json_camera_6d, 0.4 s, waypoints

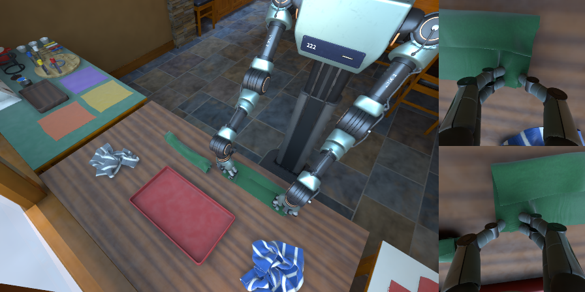R 42 133 1074, 16 57 81, 78 43 -46, 22, tips 0 -20 145, 12 19 147, -12 19 147. L 280 277 960, 2 48 88, 79 53 -30, 22, tips 0 20 145, 12 -19 147, -12 -19 147. Base. Camera 1724, 0 -62 -78
{"right": {"position": [0.042, 0.133, 1.074], "rotation": [0.612, -0.697, 0.374, 0.775, 0.433, -0.460], "gripper": 0.022, "thumb": [0.000, -0.020, 0.145], "index": [0.012, 0.019, 0.147], "middle": [-0.012, 0.019, 0.147]}, "left": {"position": [0.280, 0.277, 0.960], "rotation": [0.611, -0.699, 0.370, 0.791, 0.530, -0.305], "gripper": 0.022, "thumb": [0.000, 0.020, 0.145], "index": [0.012, -0.019, 0.147], "middle": [-0.012, -0.019, 0.147]}, "base": [0.000, 0.000, 0.000]}

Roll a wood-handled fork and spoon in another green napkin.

{"right": {"position": [0.042, 0.136, 1.077], "rotation": [0.614, -0.697, 0.370, 0.772, 0.432, -0.467], "gripper": 0.018, "thumb": [0.000, -0.016, 0.144], "index": [0.012, 0.016, 0.146], "middle": [-0.012, 0.016, 0.146]}, "left": {"position": [0.280, 0.280, 0.965], "rotation": [0.613, -0.697, 0.371, 0.790, 0.537, -0.296], "gripper": 0.018, "thumb": [0.000, 0.017, 0.144], "index": [0.012, -0.016, 0.146], "middle": [-0.012, -0.016, 0.146]}, "base": [0.000, -0.001, 0.000]}
